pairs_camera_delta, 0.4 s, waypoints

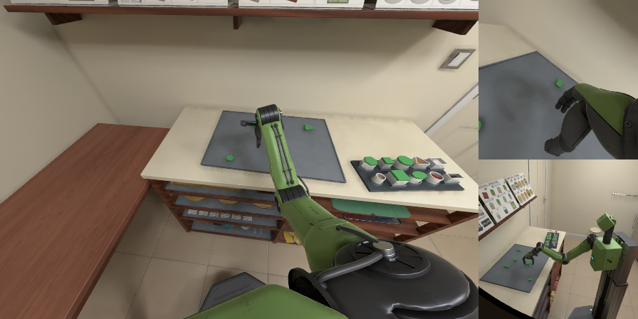R 90 -94 749, 0 67 74, 10 -74 66, 63, tips 15 7 124, 24 86 125, 7 86 125, -10 40 66. Base. Head -18 48. Camera 593, 0 -67 -74

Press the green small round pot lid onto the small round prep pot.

position x=+0 y=+0 z=+1 rotation rx=+0.2 ry=+0.9 rz=+0.1 grip=+1 thumb thumb_x=+0 thumb_y=+0 thumb_z=+0 index index_x=+0 index_y=+0 index_z=+0 middle middle_x=+0 middle_y=+0 middle_z=+0 ring ring_x=+0 ring_y=-1 ring_z=+0 | base forward=-39 left=-3 turn_left=+9.6 | head pan=+0.2 tilt=+0.1
